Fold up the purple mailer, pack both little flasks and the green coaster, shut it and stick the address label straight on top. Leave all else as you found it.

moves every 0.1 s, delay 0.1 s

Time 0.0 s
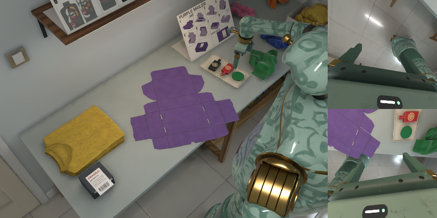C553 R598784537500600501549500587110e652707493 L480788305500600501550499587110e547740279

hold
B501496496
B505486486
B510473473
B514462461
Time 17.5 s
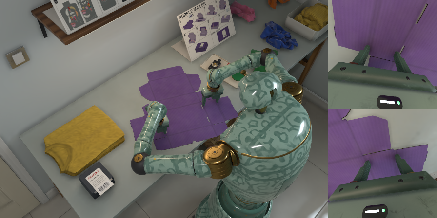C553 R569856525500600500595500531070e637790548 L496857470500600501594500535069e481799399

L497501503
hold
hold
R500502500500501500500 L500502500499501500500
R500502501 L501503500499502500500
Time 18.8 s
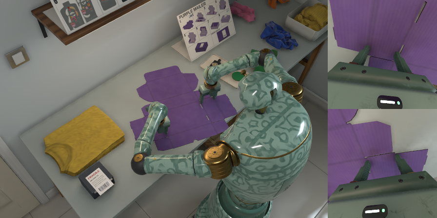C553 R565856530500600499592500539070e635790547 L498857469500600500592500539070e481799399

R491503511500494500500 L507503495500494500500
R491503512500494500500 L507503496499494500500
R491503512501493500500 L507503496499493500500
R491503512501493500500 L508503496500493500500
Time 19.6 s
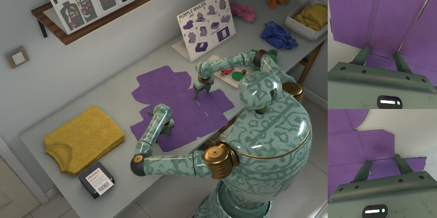C553 R558856539500600499583500556070e629792546 L503857466500600501583500555070e481798397

R491504510500494500500 L508503498500494500500
R491504509500495500500 L508503498500494500500
R492504507500495500500 L507503498499495500500
R493504506500496500500 L506503499499496499500
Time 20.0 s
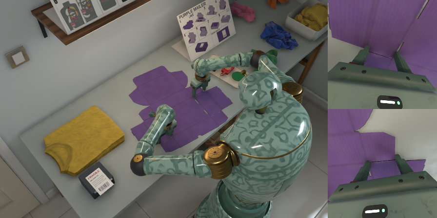C553 R554856543500600499577500564070e625792545 L506857465500600501578500563070e481798397

R495504505 L504503500
R497503503501499500500 L503502500500499500500
R498498502 L502497500500499500500
R499490502500500500500 L500489500
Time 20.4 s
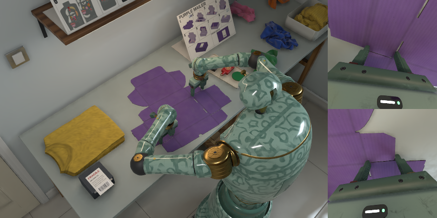C553 R552856545500600500574500568070e623792545 L508857465500600500574500567070e481798398

R496475505 L496476504
R491464511499500501500 L492469509
R482470523498500503500 L482476518501500499500
R476482531497500503500 L473488527
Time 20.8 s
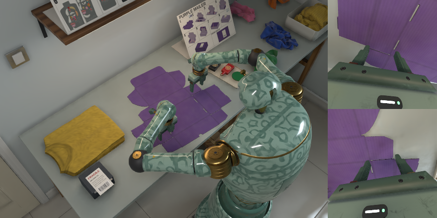C553 R550849547500600499574500568070e622787545 L507850466500600500574500567070e479793399

R483492522498500502500 L469495531501500499500
L468496532501500499500
L469496532502500499500e507504524
L469496532
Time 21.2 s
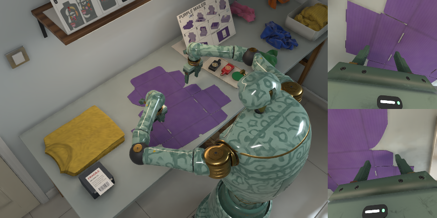C553 R543842557497600496573505568070e616786543 L494845479503600501574497568070e480791407

L469497531502500500500
L471497529502500500500
L482498518501500500500
hold
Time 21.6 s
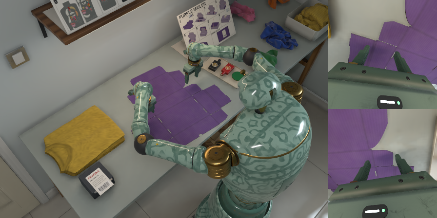C553 R543842557497600496573505568070e616786544 L480844493505600503574495567070e485791419

L499499501
hold
L500500500
B500501499
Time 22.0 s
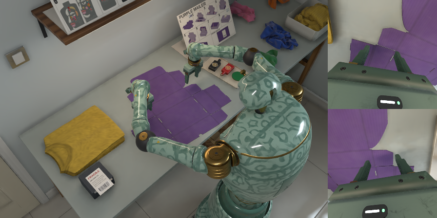C553 R543842557496600496573505568070e616786544 L479843495504600503574495567070e485791421

B498508490
B496521475
B495533462
B494538456
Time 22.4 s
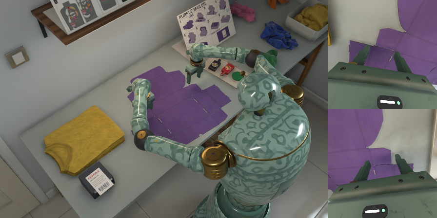C553 R547842556496600496577505564070e618786540 L480843497504600503577495564070e483791422

B495535459
B496525472
B498511487
hold
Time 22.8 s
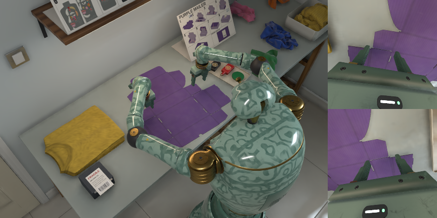C553 R553842551496600497583505556070e623786528 L480844500505600503583495555070e476791426

hold
hold
hold
hold
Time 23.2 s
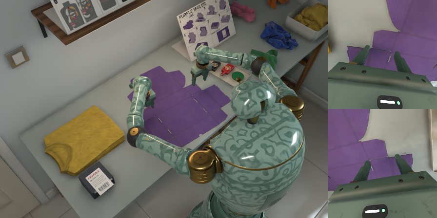C553 R553842551496600497583505556070e623786527 L480844500505600503583495555070e476791426

hold
R494511499500499500500 L498511500500499500500
R488521498 L496522500
R489526498500499500500 L497525501500499500500
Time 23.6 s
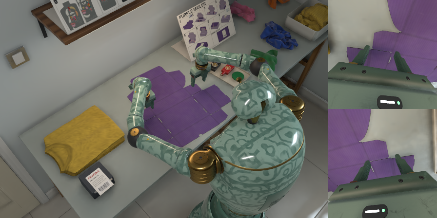C553 R552844551496600497583505556070e622787527 L480845500505600503583495556070e476792426

R493523499501499501500 L499521501
R497517499 L501516500
R499512498 L501511500
R499508499500500500500 L501509500
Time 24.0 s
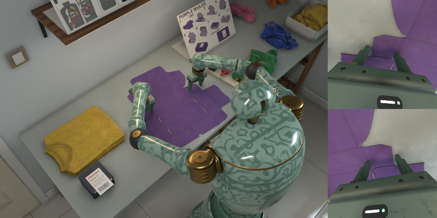C553 R549854551496600497582505557070e618792525 L479856501505600502582495557070e478797427

R500507500 L500507500
R500505499 L500505499
R501505499 L500505499
hold
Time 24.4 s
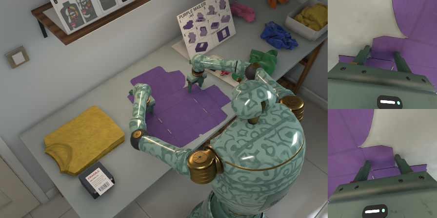C553 R549856551496600498582505557070e617794524 L479857501504600503582495556070e479798427

hold
R497503497 L504503502
R494502494 L507502504
R493501494 L507501504
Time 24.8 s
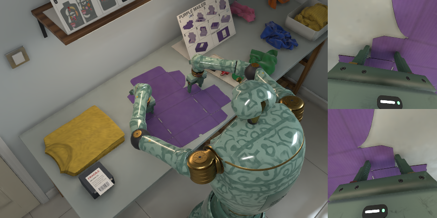C553 R548856551497600498582504557071e616794524 L479857501503600502582496556070e479798428

L505501502501500499500
R496499496 L504499502
R496496496 L504496502
R496493496 L504493502
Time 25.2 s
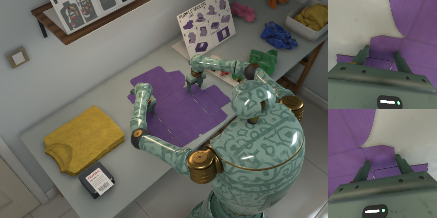C553 R548856550497600498582504557071e616793524 L480857502503600502582496557071e479798428

R496490496 L505490502
R496487496498500503500 L506487503502500497500
R495484495497500505500 L506484503504500495500
R493481494496499506500 L508481504504500494500
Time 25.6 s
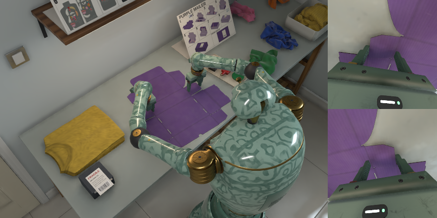C553 R547852550495600497582506557071e616792524 L481853502505600503582494557071e478796428

R491479492495499506500 L510479506504501493500
R488478491495500506500 L513478508505501494500
R488481491496500506500 L513481508504500495500
R498492497 L503492501502500496500
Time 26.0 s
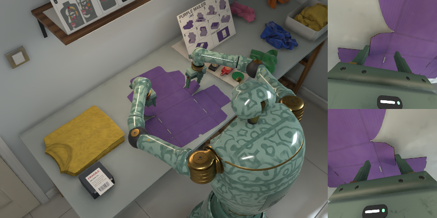C553 R544843548488599492581514557071e618789525 L484844504511599509582486556071e477793427

R510506506 L491505493
R515520510 L485519489
R514527509 L486528490
R509520505 L492521494
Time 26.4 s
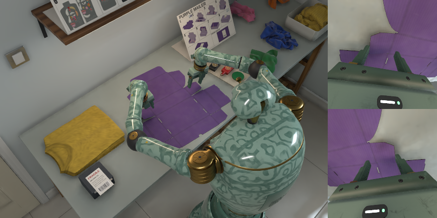C553 R548848550486599490581517557070e621790526 L480849501514599509581483556070e475795424

hold
hold
L500499499
R500500500
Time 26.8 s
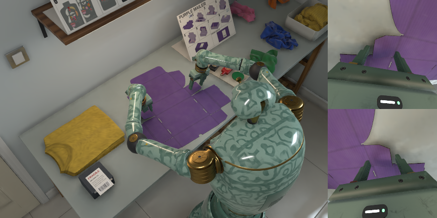C553 R549851551486599490581517557070e623793526 L479852500514598510581483556070e475798423

hold
L500499499
hold
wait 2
R495505496 L506505503
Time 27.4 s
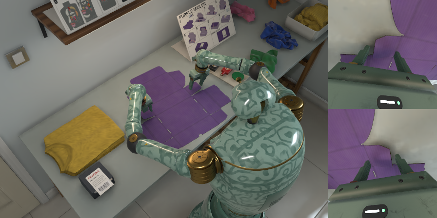C553 R549851551486599490581517557070e622793526 L479852500514599510581483556070e475798423

R491508492 L511508507
R491499492 L511499507
R493485494 L509485506
R488476490 L514476508
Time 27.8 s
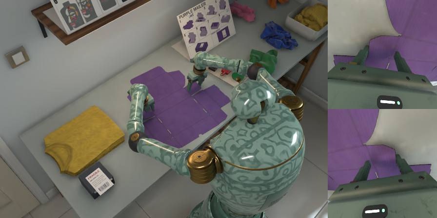C553 R547853549486599490581517556071e620794525 L481854502514599509581483556071e477798425

R482474487499500501500 L519475512501500499500
R478477484497500504500 L523477516503500496500
R476481483495500507500 L525480517505500493500
R476485482492500511500 L524485516508500489500
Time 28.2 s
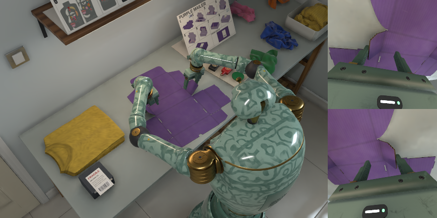C553 R541844545485598490581518556070e616789525 L487845506515598510581482556070e478794429

R478490483490500514500 L523490515510500486500
R480496485489500515500 L521496514511500484500
R481501486489500515500 L520501513511500484500
R482506487489500516500 L517507511511500485500
